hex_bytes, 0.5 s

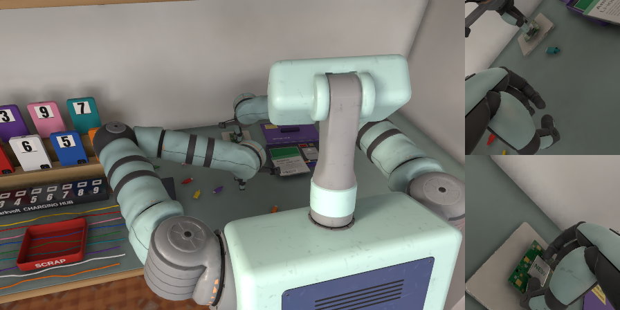R 25 668 909, 1 100 0, -15 0 99, 17, tips 14 18 91, 14 60 91, 5 36 62. L 29 653 663, 0 100 0, 23 0 -97, 4, tips 14 -27 90, 15 -52 92, 5 -36 62. Base. Camera 683, 1 63 77, 100 -1 0

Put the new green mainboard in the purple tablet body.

804805815806804807E0A80183D8008017C180C800800800800800800800800800F35800800800800800800800800800800800800
